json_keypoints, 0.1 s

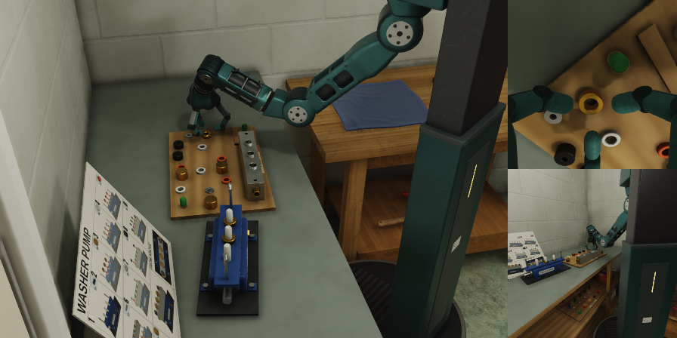R 569 215 35, 0 0 -100, -95 31 1, 45, tips 0 -30 136, 27 15 137, -27 15 137. Base. Camera -556 1206 934, 56 -60 -57, -74 -67 -2
{"arm": {"points": [569.2, 214.7, 155.0, 599.3, 204.8, 34.8, 537.9, 225.0, 35.1], "thumb": [0.0, -30.3, 136.5], "index": [26.6, 15.3, 136.8], "middle": [-26.7, 15.4, 136.9]}, "base": [0.0, 0.0, 0.000]}

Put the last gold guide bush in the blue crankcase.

{"arm": {"points": [569.1, 214.7, 137.9, 595.5, 206.1, 17.7, 541.8, 223.8, 18.0], "thumb": [0.0, -28.1, 136.4], "index": [21.6, 12.4, 136.8], "middle": [-21.7, 12.4, 136.9]}, "base": [0.1, 0.0, 0.000]}
